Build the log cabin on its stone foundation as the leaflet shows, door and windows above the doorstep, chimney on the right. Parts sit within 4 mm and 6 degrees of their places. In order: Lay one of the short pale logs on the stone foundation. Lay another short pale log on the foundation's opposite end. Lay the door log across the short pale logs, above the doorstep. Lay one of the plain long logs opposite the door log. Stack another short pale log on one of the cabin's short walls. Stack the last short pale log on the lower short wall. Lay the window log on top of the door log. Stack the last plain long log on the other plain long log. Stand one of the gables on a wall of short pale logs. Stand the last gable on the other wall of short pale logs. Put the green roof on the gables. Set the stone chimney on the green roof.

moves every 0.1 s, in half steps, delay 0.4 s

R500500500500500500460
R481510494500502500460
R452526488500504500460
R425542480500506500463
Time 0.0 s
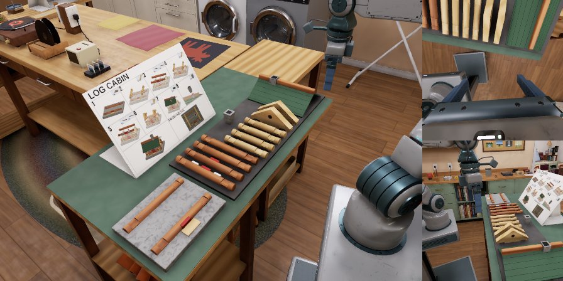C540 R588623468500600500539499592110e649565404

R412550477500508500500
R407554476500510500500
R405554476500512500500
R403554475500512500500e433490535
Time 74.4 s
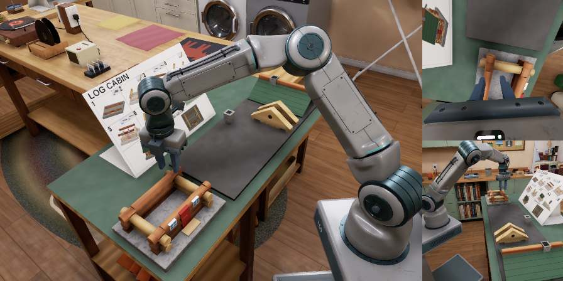C540 R472648407500600500595500469033e557575421

R585500584499460498500
R585500584499460498500
R586500586500458500500
R588500585500458500500e588518532
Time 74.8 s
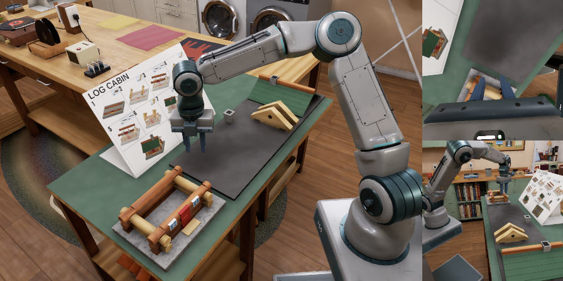C540 R487648422500600501600500494033e571573427

R587500583500458500500
R585500584500460500500
R585502584500460500500
R585502584500460500500
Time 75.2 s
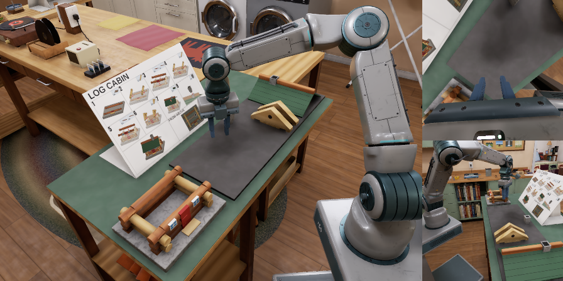C540 R507648442500600501596500526033e593574435

R586502586499458498500
R585500584501458497500e567536517
R585502584502460499500
R581504580500464500500
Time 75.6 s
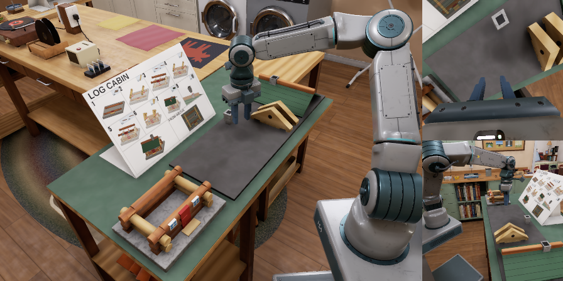C540 R524648459499600501585500552033e609579439

R575506573500470500500
R553512553500482500500
R533518533
R513516514
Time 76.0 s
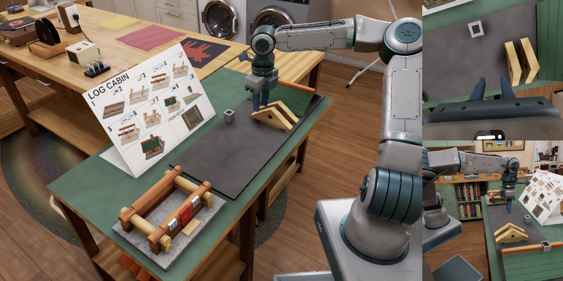C540 R539648474499600501570500572033e620585442

R504508505502500499500
hold
hold
hold
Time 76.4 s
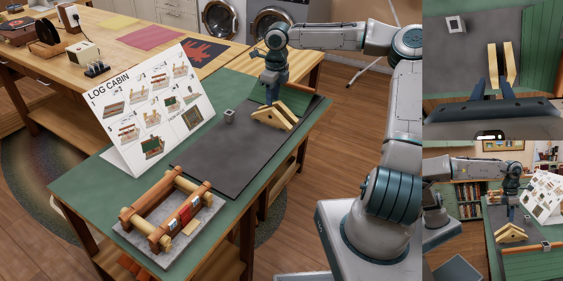C540 R549651484499600500562500579033e627590443

R498520501
R498538501
R498548501
R499542498e502522514
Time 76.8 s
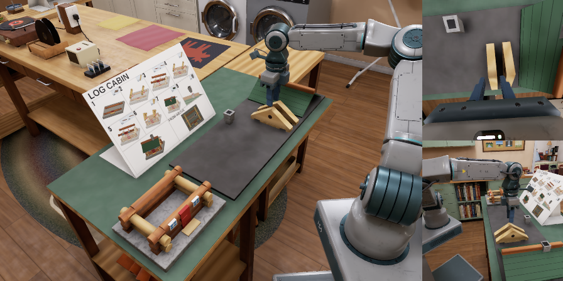C540 R549651484499600501561500579033e628590443

R501536497
R501530497500498500500
R500522500
R500516500
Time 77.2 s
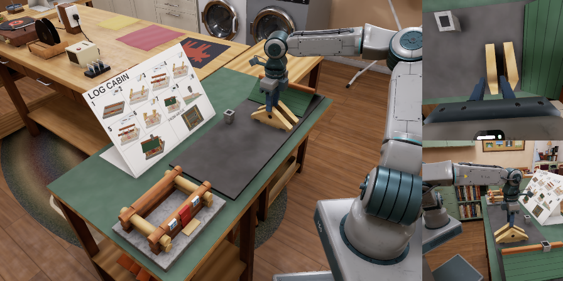C540 R549659484499600501562499579033e628593445

R500510500
hold
hold
R500498500500500500467
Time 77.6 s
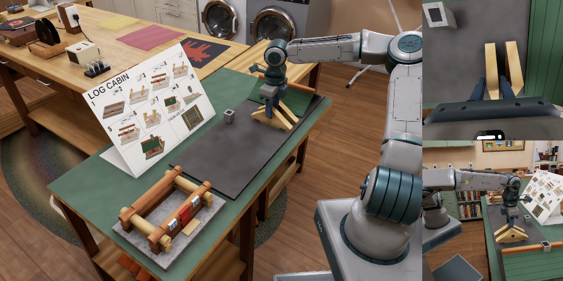C540 R549664484499600501561499579033e628595447

hold
hold
hold
hold
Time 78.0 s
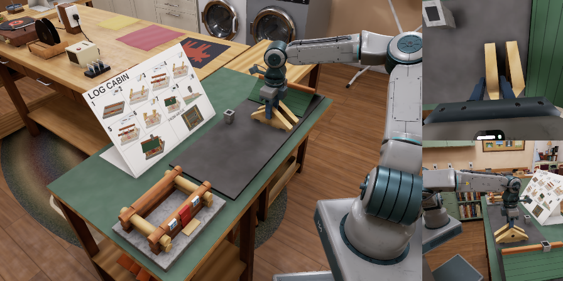C540 R549665484499600501561499579023e628596447

hold
R496466495
R489434485
R468424460
R448440436
R433460421e460470490
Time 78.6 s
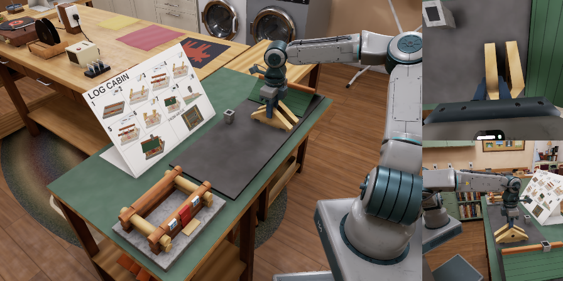C540 R549663484499600501561500579023e628595446

R430472415e457474493
R427480413e452476496
R427484413
R426488411
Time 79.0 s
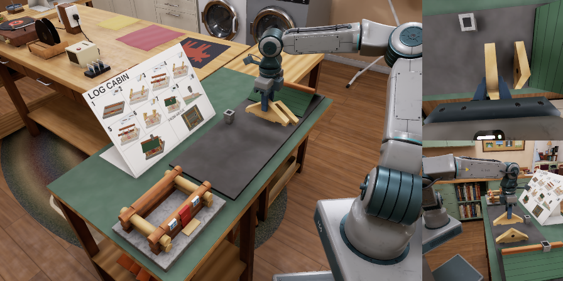C540 R542651475499600501561499579023e625588443

R427488413
R427488413
R427488413
R427488413e430488491
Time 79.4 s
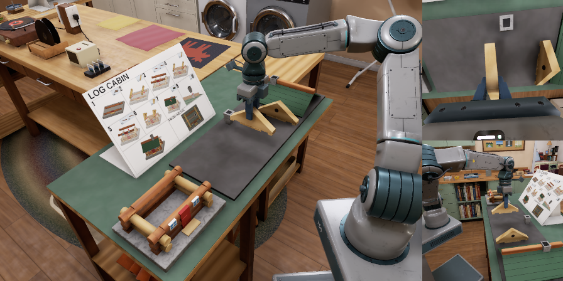C540 R527648457500600501561499579023e615583442

R427488413e426492488
R427488413e423492485
R427488413
R427488413
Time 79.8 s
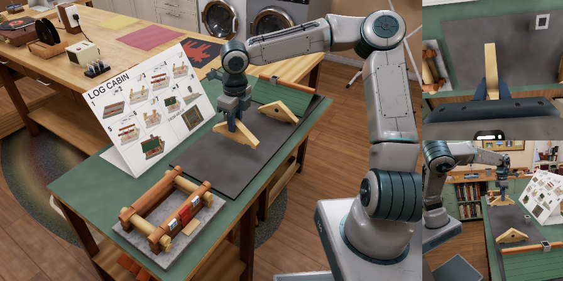C540 R512645439500600501561499579023e602578439

R427488413
R426488411
R427490413
R425490413
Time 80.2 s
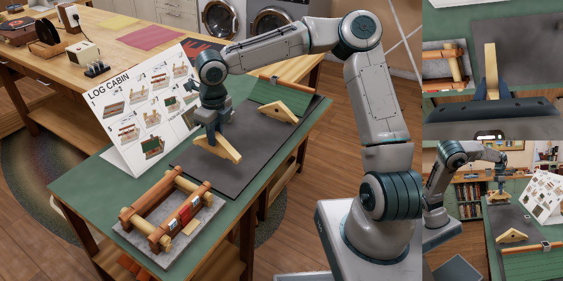C540 R496643419499600501561500579023e582576435

R427490413
R426490411
R427490413
R427492413
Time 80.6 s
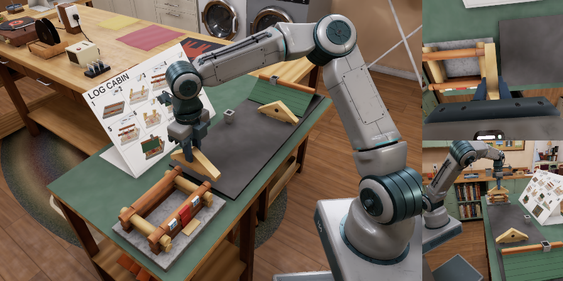C540 R483641404499600501561500579023e569576429

R427496413
R431504417
R440512426
R460524450
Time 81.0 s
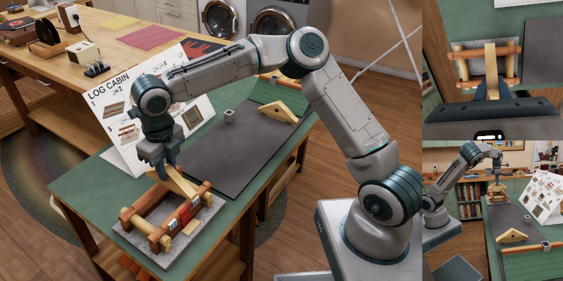C540 R466638384499600500561500579023e547579417

R479532472
R493522490
R499508498
hold
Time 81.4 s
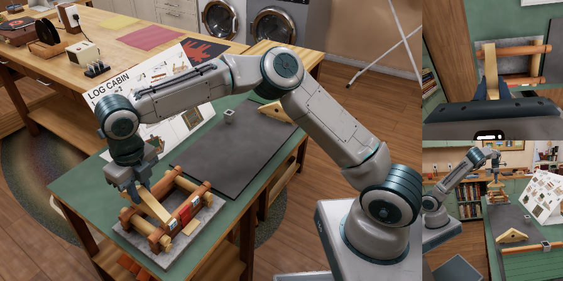C540 R454641369499600500561500579023e533585407

hold
hold
R502510499500502500500
R504522498
R503526501
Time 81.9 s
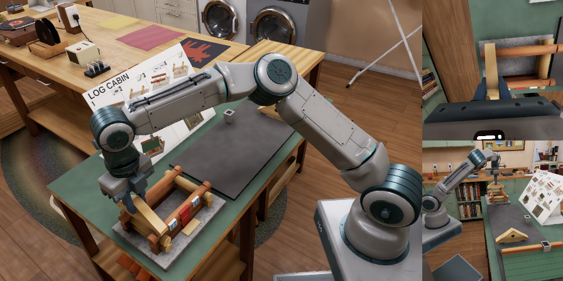C540 R453644368499600500561501579023e532586406

R501522502
R500516500
R500512500
hold
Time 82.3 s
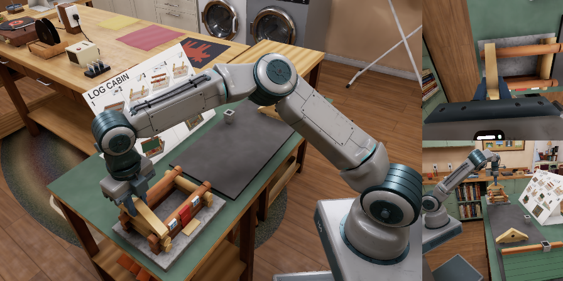C540 R453647368499600500562501579023e532587407

hold
R500502500500500500511
hold
hold
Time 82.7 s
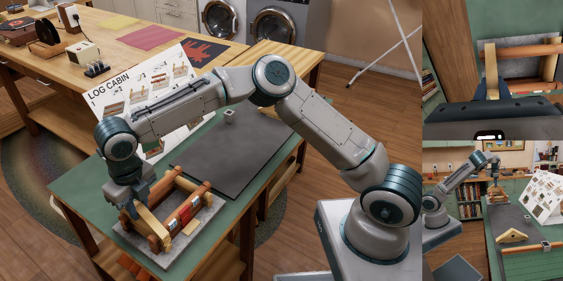C540 R453650368499600500562501579023e532588408

hold
hold
hold
R500462500
